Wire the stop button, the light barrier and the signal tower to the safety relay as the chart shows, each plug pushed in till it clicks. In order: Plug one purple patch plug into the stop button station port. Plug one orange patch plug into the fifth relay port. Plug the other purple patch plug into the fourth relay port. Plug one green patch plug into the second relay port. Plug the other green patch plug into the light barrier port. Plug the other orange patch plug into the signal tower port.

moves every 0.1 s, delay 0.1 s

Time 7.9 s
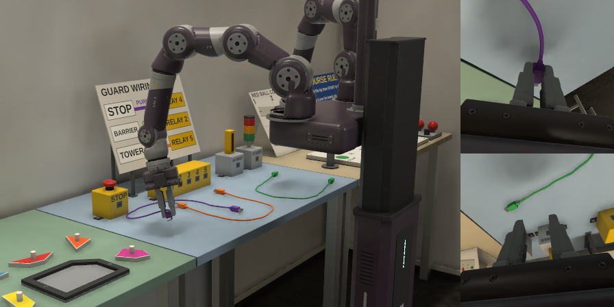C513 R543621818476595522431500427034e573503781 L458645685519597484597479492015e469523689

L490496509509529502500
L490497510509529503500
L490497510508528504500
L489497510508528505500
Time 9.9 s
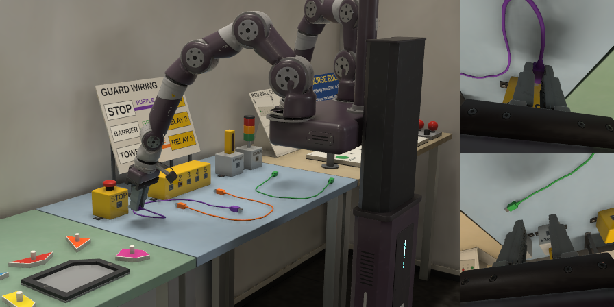C513 R543621818476595522431500427034e573503781 L431649710477596517444501417015e480536689

hold
hold
hold
hold
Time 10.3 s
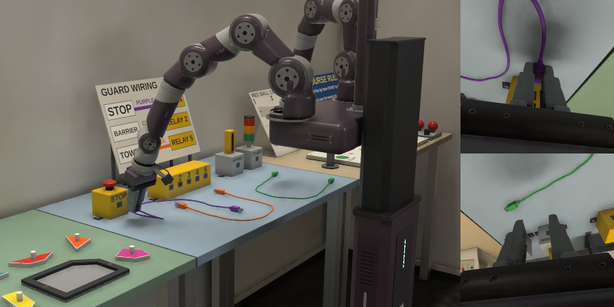C513 R543621818476595522431500427034e573503781 L430650711476595517442500419015e480536690

hold
L497499503
L494499507
L493499508
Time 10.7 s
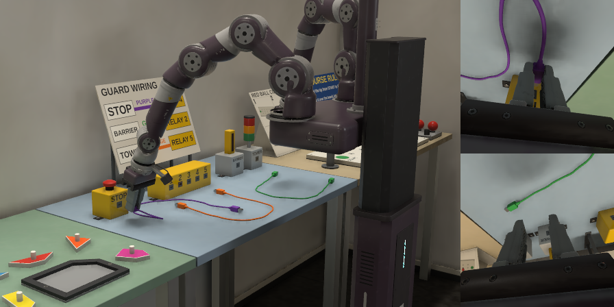C513 R543621818476595522431500427034e573503781 L428650713476596517442500419015e479536691

L492498507
L493498506
L494498505
L495499504
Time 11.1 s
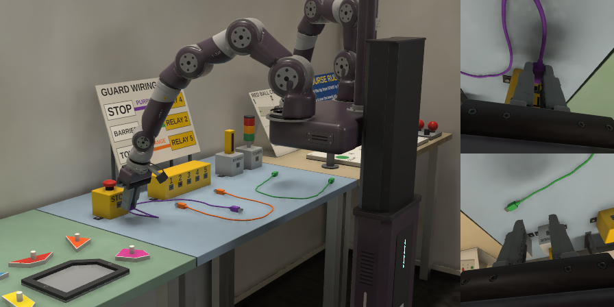C513 R543621818476595522431500427034e573503781 L425650715476596517442500419015e477537693

L495499504
L495499504
L494498505
L493499506
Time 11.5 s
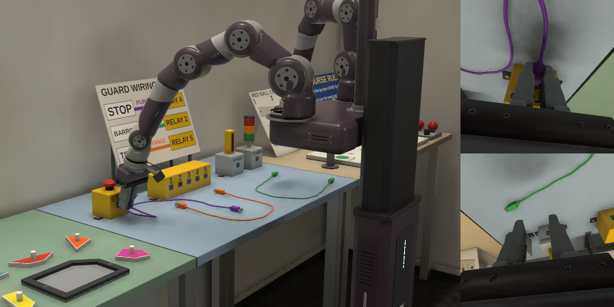C513 R543621817476595522431500427034e573503781 L423650717476596517442500418015e475538694

L492499507501501501500
L492499507
L490499508
hold
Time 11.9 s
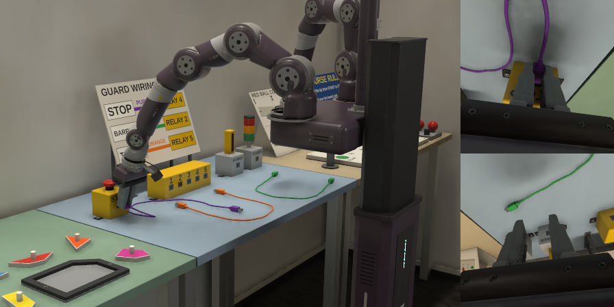C513 R543621817476595522431500427034e573503781 L421650718477596517442500419015e474540695

hold
L499499502
L503499499
L504499499
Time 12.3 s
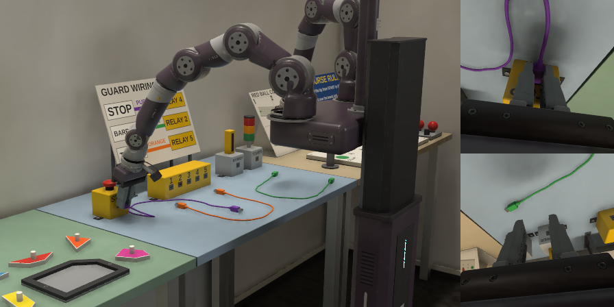C513 R542621818477595522431500428034e573503781 L421650718475595518442500419015e475539694

L504499499500500500500
hold
hold
R494500493 L503499499500500499519
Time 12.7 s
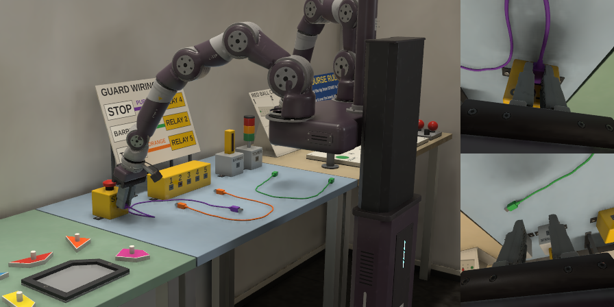C513 R543621818476595522431500428034e573503781 L421650718475595517442500419015e475539694

R484503487500499500500 L504497499
R475505481500498500500 L505489497
R469507476499497500500 L508479495
R465510473499497500500 L514469491
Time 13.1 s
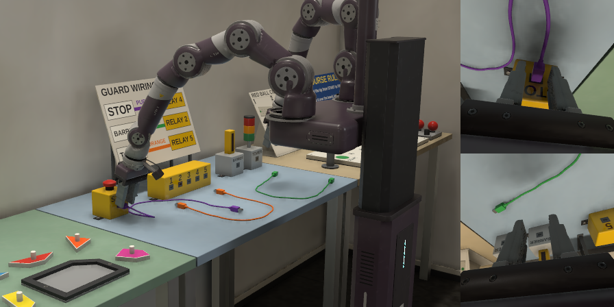C513 R533623810477595522433500426034e568506777 L423645717476595517442500419034e476534693

R463513471499497500500 L520462488500499500500
R462515471499496500500 L527459485501497500500
R463517471499496500500 L532460484501496500500
R463518472499496501500 L538465483500495500500
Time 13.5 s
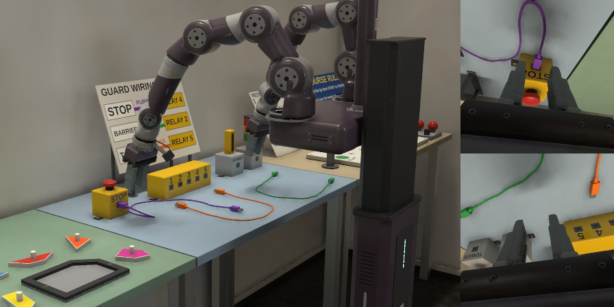C513 R517630798477595520436501423034e558513771 L433629711474595518445500417034e486516689

R464520472499496501500 L542471482500495500500
R466520474499496500500 L545480482500495500500
R468520476 L545489483500495499500
R474517480500497501500 L539496485500496499500
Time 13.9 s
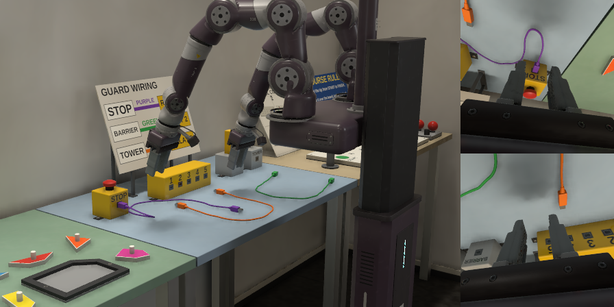C513 R502639787477596518440501420034e547522766 L451619704472595516451500413034e502505684

R481513485 L531501488
R490507492 L518502493500499500500
L507501497
hold
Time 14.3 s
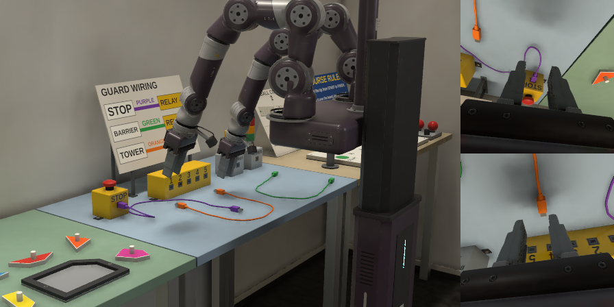C513 R497643783476595518442501419034e543527764 L459620701471594515453500412034e510505682

hold
R498508499499500500500
R496516498
R495521498500501500500
